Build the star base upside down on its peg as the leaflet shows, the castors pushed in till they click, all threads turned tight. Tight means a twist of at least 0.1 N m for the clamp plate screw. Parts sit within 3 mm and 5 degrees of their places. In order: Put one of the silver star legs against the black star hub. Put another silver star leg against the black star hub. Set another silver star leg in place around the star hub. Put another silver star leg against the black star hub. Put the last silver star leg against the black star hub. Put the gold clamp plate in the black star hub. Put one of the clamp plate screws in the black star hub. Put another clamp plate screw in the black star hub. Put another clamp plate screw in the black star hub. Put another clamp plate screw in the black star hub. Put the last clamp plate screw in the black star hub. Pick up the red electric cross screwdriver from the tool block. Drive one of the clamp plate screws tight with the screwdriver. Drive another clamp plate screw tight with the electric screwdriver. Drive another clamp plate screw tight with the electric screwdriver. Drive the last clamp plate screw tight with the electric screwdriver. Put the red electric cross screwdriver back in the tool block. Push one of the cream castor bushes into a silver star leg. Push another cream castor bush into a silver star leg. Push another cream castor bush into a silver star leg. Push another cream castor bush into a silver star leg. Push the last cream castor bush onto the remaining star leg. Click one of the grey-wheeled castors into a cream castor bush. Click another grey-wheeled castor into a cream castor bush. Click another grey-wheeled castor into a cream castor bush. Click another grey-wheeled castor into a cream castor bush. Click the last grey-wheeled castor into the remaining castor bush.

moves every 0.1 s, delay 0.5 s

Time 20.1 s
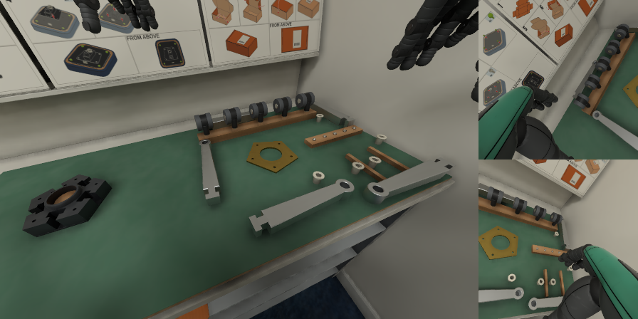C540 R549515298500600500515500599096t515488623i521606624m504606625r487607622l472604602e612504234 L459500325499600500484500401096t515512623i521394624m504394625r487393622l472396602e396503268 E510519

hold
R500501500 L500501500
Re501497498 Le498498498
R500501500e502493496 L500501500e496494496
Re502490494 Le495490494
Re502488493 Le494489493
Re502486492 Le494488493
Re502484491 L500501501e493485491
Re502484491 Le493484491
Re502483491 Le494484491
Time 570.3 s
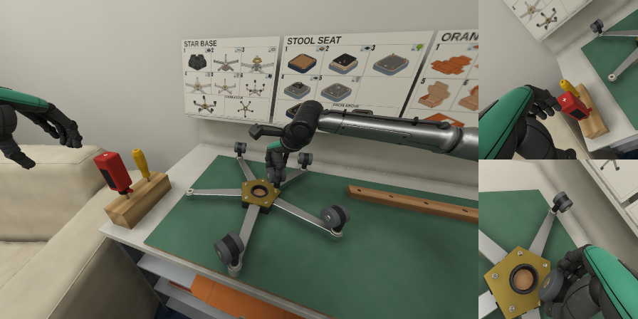C533 R523580352501600491484509598041t514519624i521575625m504574625r488576622l472571609e598528279 L409541318500600499480499402062t515492624i521415626m504415625r488414622l473412609e372536229 E500520

R446500504500496500500e453503511
R446499504501496501500e453502507
R447498504501495501500
R448499504501495500500
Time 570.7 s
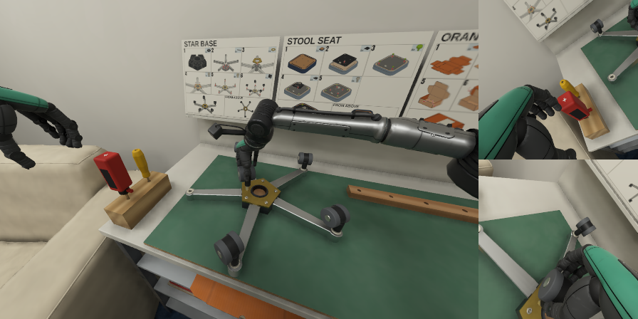C533 R499580354501600491476509597041t514519624i521575625m504574625r488576622l472571609e581527289 L409541318500600499480499402062t515492624i521415626m504415625r488414622l473412609e372536229 E500520

R451500504501495500500e448514498
R458502503501496500500e455515495
R469507502e464511493
R481507502500499501500
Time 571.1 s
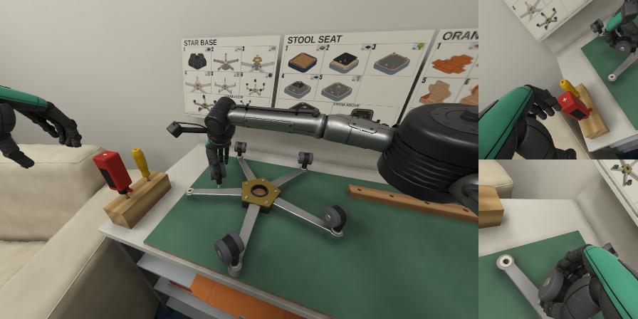C533 R476580355501600491470509595041t514519624i521575625m504574625r488576622l472571609e560527293 L409541318500600499480499402062t515492624i521415626m504415625r488414622l473412609e372536229 E500520

R492502502501499501500
hold
hold
Rt504545481
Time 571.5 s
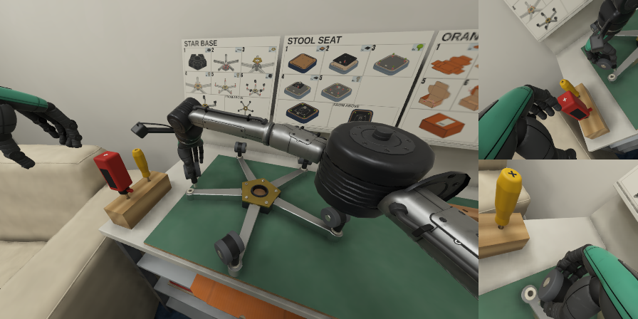C533 R456581356503600490464510593041t514519624i521575625m504574625r488576622l472571609e538532292 L409541318500600499480499402062t515492624i521415626m504415625r488414622l473412609e372535229 E500520

hold
R500500499
R500503499499500499500
R499506499
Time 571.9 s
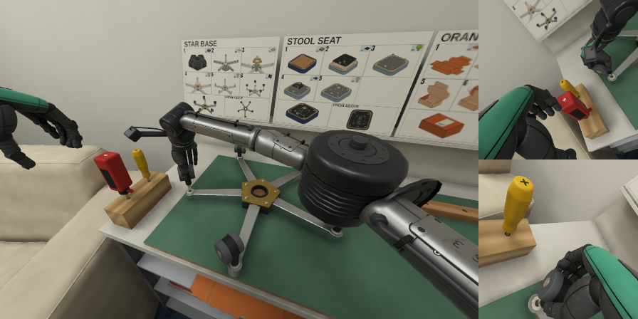C533 R452583357502600491463509592041t514519624i521575625m504574625r488576622l472571609e532535291 L409541318500600499480499402062t515492624i521415626m504415625r488414622l473412609e372536229 E500520

R499506499
R500505500
R501505500
R500506500
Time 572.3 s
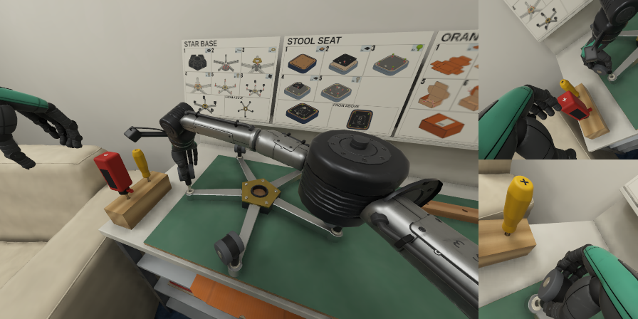C533 R452583357502600491463509592041t515519624i521575625m504574625r488576622l472571609e532535291 L409541318500600499480499402062t515492624i521415626m504415625r488414622l473412609e372536229 E500520

R500504500
hold
hold
R500499501
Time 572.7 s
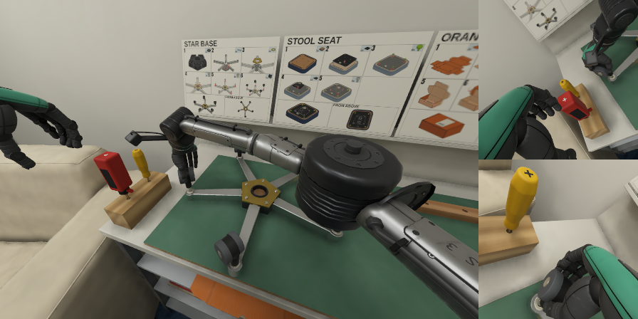C533 R452586357503599490463510592041t515519624i521575625m504574625r488576622l472571609e531536291 L409541318500600499480499402062t515492624i521415626m504415625r488414622l473412609e372536229 E500520

R500500502
R500504501
R500508501
R500509501
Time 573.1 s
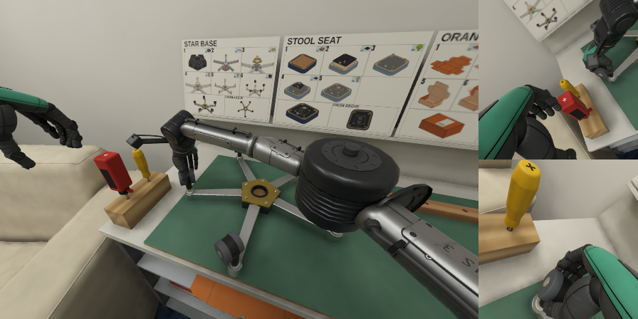C533 R452587357503599490463510592041t515519624i521575625m504574625r488576622l472571609e531537291 L409541318500600499480499402062t515492624i521415626m504415625r488414622l473412609e372536229 E500520

R500508500
R500511500
R500514500
Rt505545482m500486496r500494499
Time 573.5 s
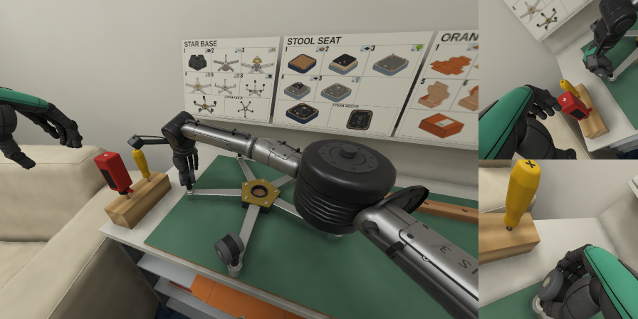C533 R452589357503599490463510592041t515519624i521575625m504574625r488576622l472571609e530538291 L409541318500600499480499402062t515492624i521415626m504415625r488414622l473412609e372536229 E500520

R500512500
R500508500
R500503500
R500499500
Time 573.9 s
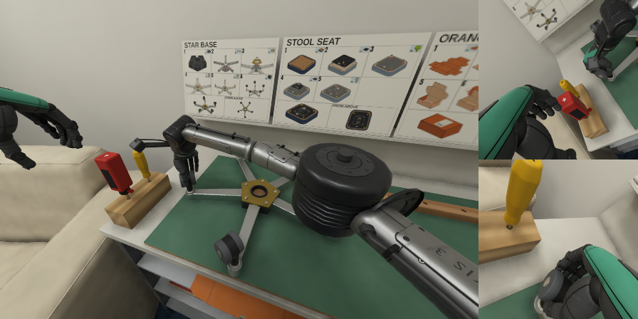C532 R452590358503600491463510592041t515518624i521575625m504574625r488575621l472571609e530539291 L409541319500600499480499402062t515492624i521415626m504415625r488414622l473412609e372536230 E500520

R499496500
hold
R499496499
hold
hold
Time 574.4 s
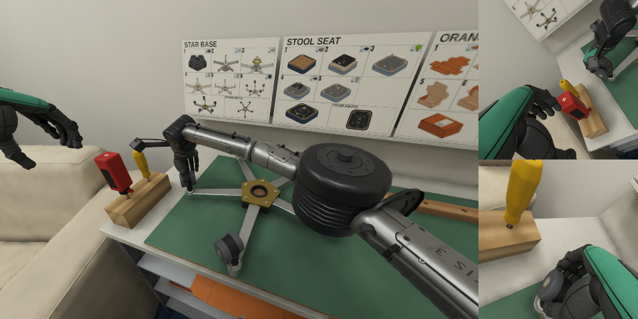C533 R452590358503599490463510592041t515518624i521575625m504574625r487575621l472571609e530539291 L409541318500600499480499402062t515492624i521415626m504415625r488414622l473412609e372536230 E500520

R499500499
R499501499
R499501499
hold
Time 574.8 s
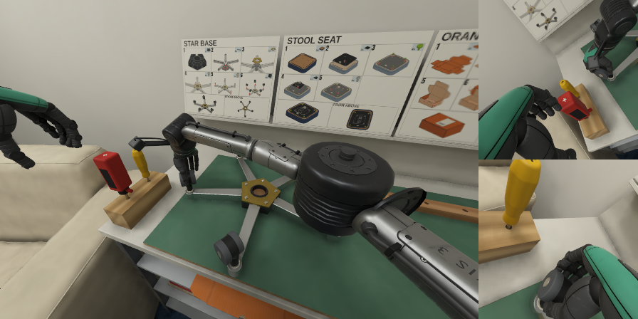C533 R452589357503599490463510592041t515519624i521575625m504574625r487575621l472571609e530539290 L409541318500600499480499402062t515492624i521415626m504415625r488414622l473412609e372536229 E500520

hold
Rt502525494i500487497m500493498r500497500
Rt499500500i500499500m500499500r500499500
Rt500499500i500501500m500501500r500501500l500501500
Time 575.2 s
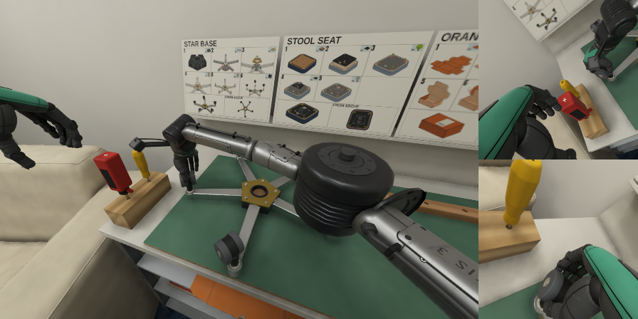C533 R452590358503600491463510592041t515518624i521575625m504574625r487575621l472571609e530539291 L409541318500600499480499402062t515492624i521415626m504415625r488414622l473412609e372536229 E500520

Rt500499500i500502500m500502500r500502500l500502500
Rt500499500i500502500m500502500r500503500l500503500
Rt501498500i500502500m500503500r500503500l500504500
Rt501492500i500508500m500508500r500508500l500511500
Rt501487499i500513500m500512500r500513500l500516500
Rt500491500i500510500m500509500r500509500
Rt500497500i500503500m500504500r501504500
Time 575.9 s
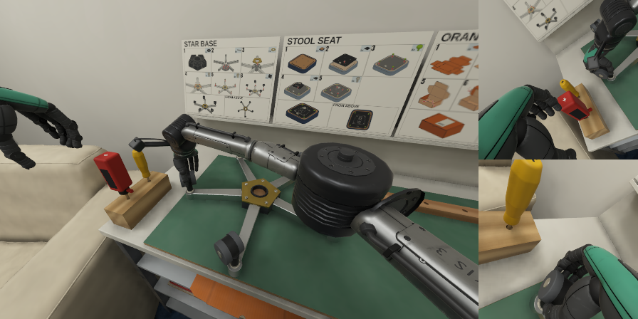C533 R452590358503599490463510592046t514516624i521577625m504576625r487577622l472571609e530539290 L409541318500600499480499402062t515492624i521415626m504415625r488414622l473412609e372536229 E500520

Ri500498500r501499500
hold
R501495500t500501500r500499500
R501487500
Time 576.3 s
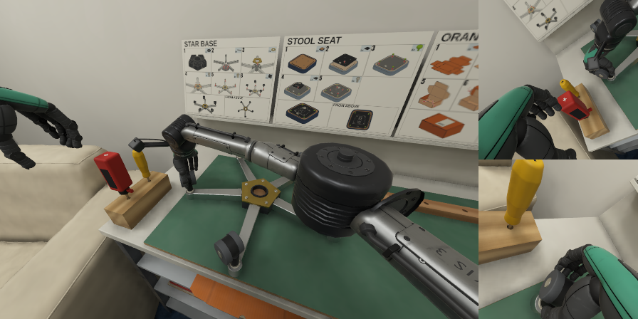C533 R452590357503599490463510592060t515509624i521585626m504584626r487585622l472583610e530539290 L409541318500600499480499402062t515492624i521415626m504415625r488414622l473412609e372536229 E500520

R500479500
R500474500e497485498
R500478499
R500489499
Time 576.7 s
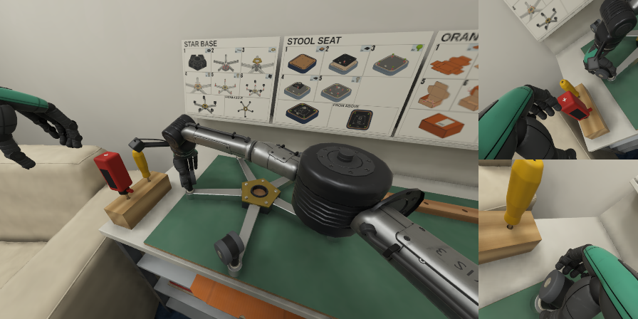C533 R452590357503599490463510592067t515506624i521587626m504588626r488588622l472590609e530539290 L409541318500600499480499402062t515492624i521415626m504415625r488414622l473412609e372536229 E500520

hold
hold
R509489497
R520478494
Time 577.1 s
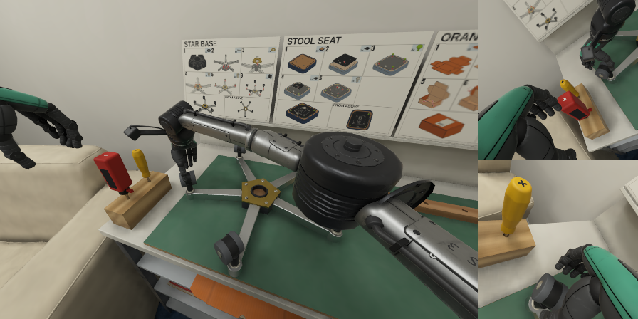C533 R452581358503600491463510592067t515506624i521587626m504588626r488588622l472590609e530535290 L409541318500600499480499402062t515492624i521415626m504415625r488414622l473412609e372536229 E500520

R534477491500501500500
R544483487500502500500
R549486486501502500500e559487503
R550487486501502500500e556487498
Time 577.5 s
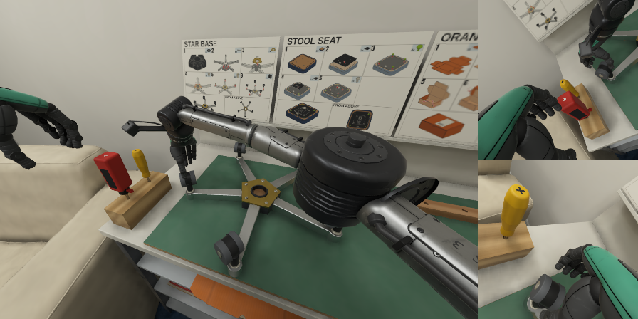C533 R452580357503599490463510592067t515506624i521587626m504588626r488588622l472590609e530533290 L409541318500600499480499402062t515492624i521415626m504415625r488414622l473412609e372536229 E500520

R549487485500502500500
R549487485500502500500
R550488485
R550488485500501500500
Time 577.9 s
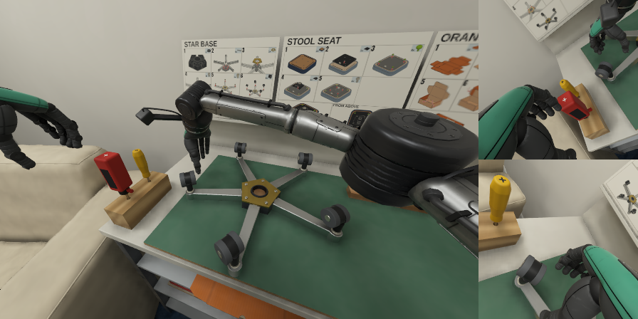C533 R467571353503600492465509593067t515506624i521587626m504588626r488588622l472590609e547529293 L409541318500600499480499402062t515492624i521415626m504415625r488414622l473412609e372536229 E500520

R549487486500502500500e545495480
R550488486500502500500
R550488485500502500500
R549488485500502500500
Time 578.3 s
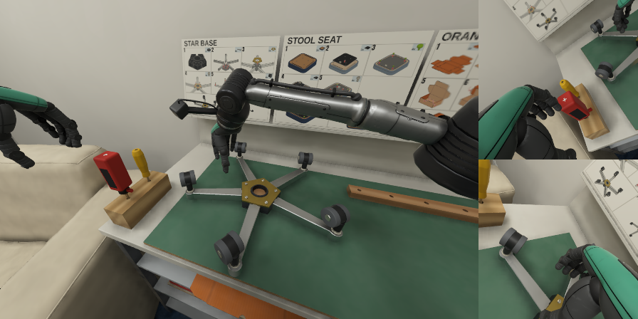C533 R489565347502600494467507594067t515506624i521587626m504588626r488588622l472590609e571525291 L409541318500600499480499402062t515492624i521415626m504415625r488414622l473412609e372536229 E500520

R549487486
R550487486500502500500e534502469
R550488485e532502466
R549488485501502500500
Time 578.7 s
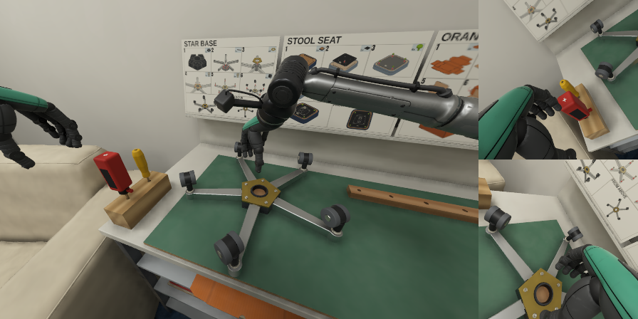C533 R510560341501600495470505595067t515506624i521587626m504588626r488588622l472590609e591524283 L409541318500600499480499402062t515492624i521415626m504415625r488414622l473412609e372536229 E500520

R549487485
R549488485500502499500
R549488486500502500500
R549488486
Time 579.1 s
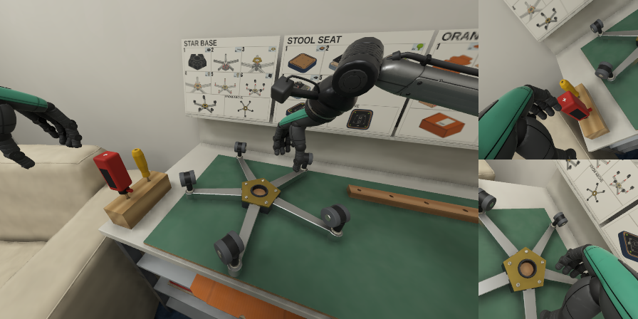C533 R531555335500600496472504596067t515506624i521587626m504588626r488588622l472590609e607525271 L409541318500600499480499402062t515492624i521415626m504415625r488414622l473412609e372536229 E500520

R549487485501501500500
R549487485501502500500
R548488486500502500500
R547488486500502500500
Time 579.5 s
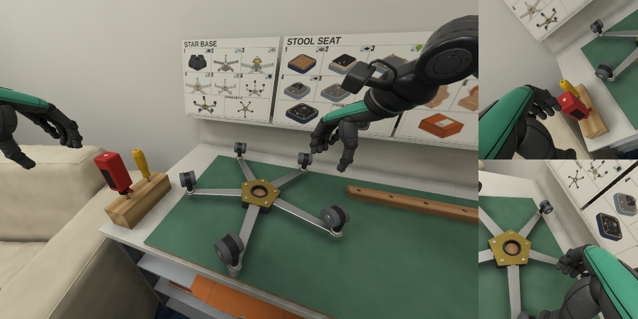C533 R552550329500600498475502597067t515506624i521587626m504588626r488588622l472590609e619529256 L409541318500600499480499402062t515492624i521415626m504415625r488414622l473412609e372536229 E500520

R541490488
R532492490501501499500
R518495495
hold
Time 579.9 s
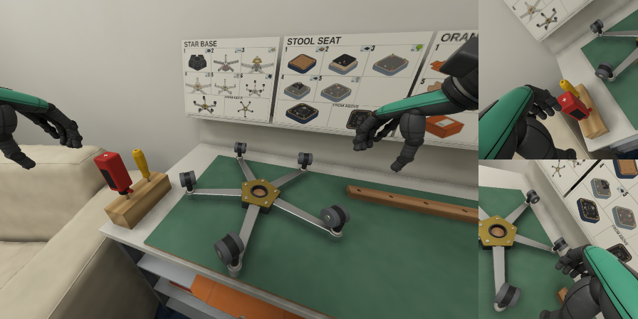C533 R573545323499600499477501597067t515506624i521587626m504588626r488588622l472590609e625533241 L409541318500600499480499402062t515492624i521415626m504415625r488414622l473412609e372536229 E500520

R500499500
hold
R500500500
hold
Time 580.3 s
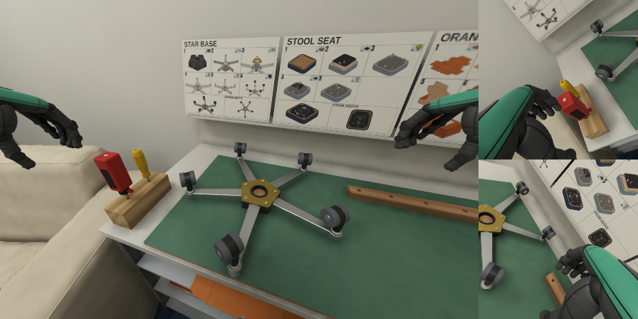C533 R590541318500600501479499598067t515506624i521587626m504588626r488588622l472590609e628536230 L409541318500600499480499402062t515492624i521415626m504415625r488414622l473412609e372536229 E500520

hold
hold
hold
hold
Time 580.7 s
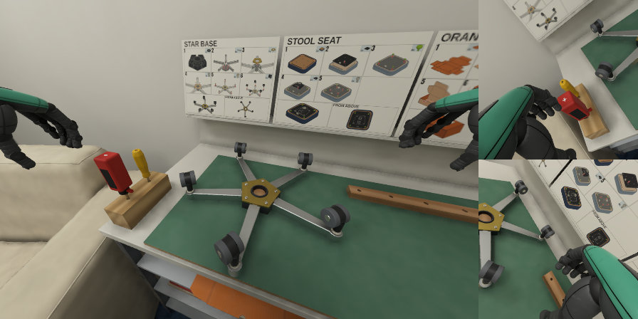C533 R590540318500600500479500598067t515506624i521587626m504588626r488588622l472590609e628536230 L409541318500600499480499402062t515492624i521415626m504415625r488414622l473412609e372536229 E500520

hold
hold
hold
hold
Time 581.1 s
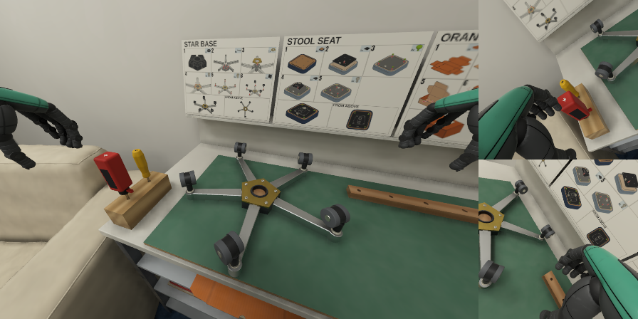C533 R590540318500600500479500598067t515506624i521587626m504588626r488588622l472590609e628536230 L409541318500600499480499402062t515492624i521415626m504415625r488414622l473412609e372536229 E500520

hold
hold
hold
hold
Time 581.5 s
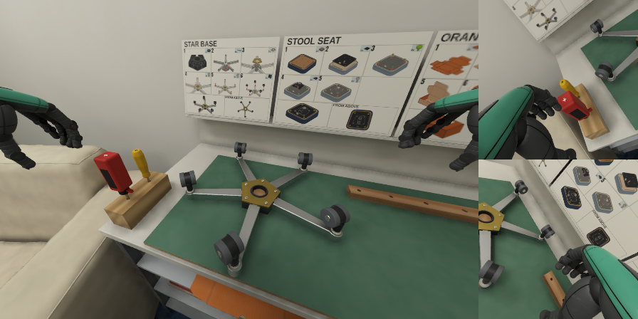C533 R590541318500600500479500598067t515506624i521587626m504588626r488588622l472590609e628536230 L409541318500600499480499402062t515492624i521415626m504415625r488414622l473412609e372536229 E500520

done
